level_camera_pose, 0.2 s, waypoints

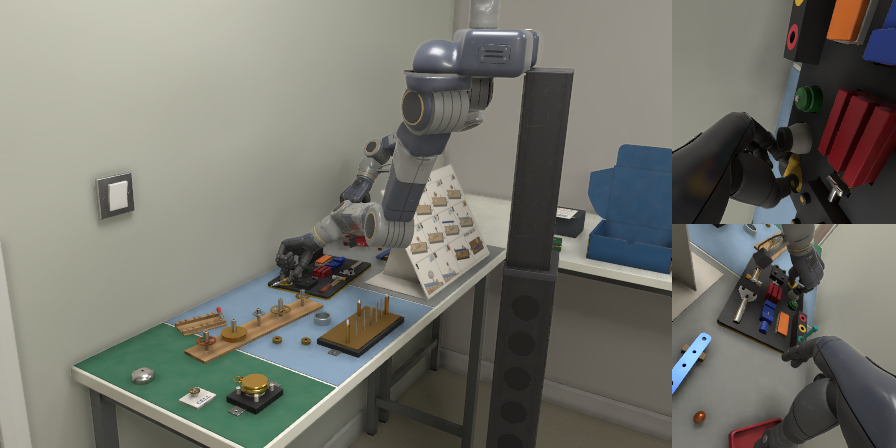R 75 578 1868, 0 100 0, -64 0 -77, 95, tips 15 -8 124, 24 102 125, 6 102 125, -10 40 66, -21 39 59. L -124 646 1572, -41 80 -45, 74 0 -67, 1, tips 15 -35 124, 16 -59 125, 7 -43 74, -10 -40 66, -21 -39 59. Base. Camera 666, 0 30 95, 100 -2 0
R519645717500600500436500423095t500500500i500500500m500500500r500500500l500500500 L469661643459580455574500433001t500500500i500500500m500500500r500500500l500500500 B500500500

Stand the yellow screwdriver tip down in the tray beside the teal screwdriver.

Rm500499500 L469661643459580455574500433000t500495500i501504500r499500500
